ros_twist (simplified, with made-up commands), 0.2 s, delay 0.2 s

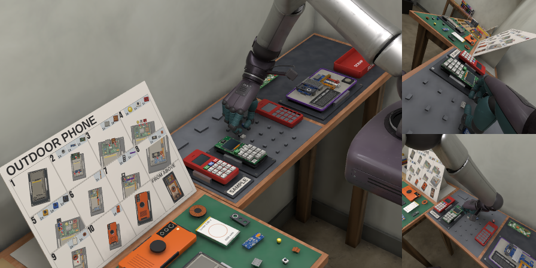R 532 -12 23, 0 8 -100, 0 100 8, 7, tips 17 31 106, 18 62 108, 6 44 74, -10 40 66, -21 39 60. Base. Camera -335 1189 1071, 52 -62 -58, -78 -63 -2

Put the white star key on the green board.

twist: {linear: {x: 0.000, y: -0.001, z: -0.025}, angular: {x: 0.00, y: 0.00, z: 0.00}}
gripper: {position: 0.004}
thumb: {thumb_x: -0.004, thumb_y: 0.006, thumb_z: -0.001}
index: {index_x: -0.004, index_y: 0.001, index_z: 0.003}
middle: {middle_x: 0.005, middle_y: 0.000, middle_z: 0.004}
ring: {ring_x: -0.002, ring_y: 0.000, ring_z: 0.001}
little: {little_x: 0.000, little_y: -0.004, little_z: -0.001}
cmd_vel: {linear: {x: 0.000, y: 0.000}, angular: {z: 0.00}}
